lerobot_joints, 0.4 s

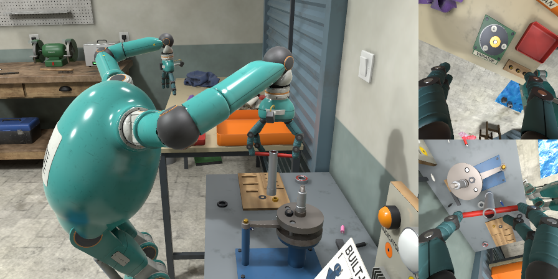R joints 107 120 -60 105 -67 109 57, 348 -493 318, -1 -2 -100, -76 65 -1, 82, tips 0 -54 145, 12 57 146, -12 34 146. L joints 125 122 -87 109 -73 100 -75, 362 499 252, 1 0 -100, 0 -100 0, 126, tips 0 75 145, 12 -74 147, -12 -74 147. Torso joints 399. Base. Camera -145 -1251 726, 35 86 -38, 92 -39 -2
{"right_j1.pos": 107.1, "right_j2.pos": 120.5, "right_j3.pos": -60.3, "right_j4.pos": 105.1, "right_j5.pos": -66.9, "right_j6.pos": 109.0, "right_j7.pos": 56.8, "right_grip.pos": 65, "right_thumb_x.pos": 0.0, "right_thumb_y.pos": -53.8, "right_thumb_z.pos": 145.4, "right_index_x.pos": 11.5, "right_index_y.pos": 57.0, "right_index_z.pos": 145.9, "right_middle_x.pos": -11.5, "right_middle_y.pos": 34.2, "right_middle_z.pos": 146.4, "left_j1.pos": 124.8, "left_j2.pos": 121.5, "left_j3.pos": -87.3, "left_j4.pos": 108.7, "left_j5.pos": -72.5, "left_j6.pos": 99.5, "left_j7.pos": -75.1, "left_grip.pos": 100, "left_thumb_x.pos": 0.0, "left_thumb_y.pos": 75.1, "left_thumb_z.pos": 145.4, "left_index_x.pos": 11.5, "left_index_y.pos": -74.1, "left_index_z.pos": 146.5, "left_middle_x.pos": -11.5, "left_middle_y.pos": -74.1, "left_middle_z.pos": 146.5, "t1.pos": 398.6, "forward.pos": 0.0, "left.pos": 0.0, "turn_left.pos": 0.0}

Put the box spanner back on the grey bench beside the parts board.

{"right_j1.pos": 105.1, "right_j2.pos": 111.9, "right_j3.pos": -56.0, "right_j4.pos": 120.0, "right_j5.pos": -64.3, "right_j6.pos": 105.8, "right_j7.pos": 76.1, "right_grip.pos": 53, "right_thumb_x.pos": 0.0, "right_thumb_y.pos": -38.2, "right_thumb_z.pos": 145.7, "right_index_x.pos": 11.5, "right_index_y.pos": 34.1, "right_index_z.pos": 145.5, "right_middle_x.pos": -11.5, "right_middle_y.pos": 34.3, "right_middle_z.pos": 146.5, "left_j1.pos": 124.8, "left_j2.pos": 121.6, "left_j3.pos": -87.3, "left_j4.pos": 108.7, "left_j5.pos": -72.5, "left_j6.pos": 99.5, "left_j7.pos": -75.1, "left_grip.pos": 100, "left_thumb_x.pos": 0.0, "left_thumb_y.pos": 75.2, "left_thumb_z.pos": 145.4, "left_index_x.pos": 11.5, "left_index_y.pos": -74.1, "left_index_z.pos": 146.5, "left_middle_x.pos": -11.5, "left_middle_y.pos": -74.1, "left_middle_z.pos": 146.5, "t1.pos": 398.6, "forward.pos": 0.0, "left.pos": 0.0, "turn_left.pos": 0.0}
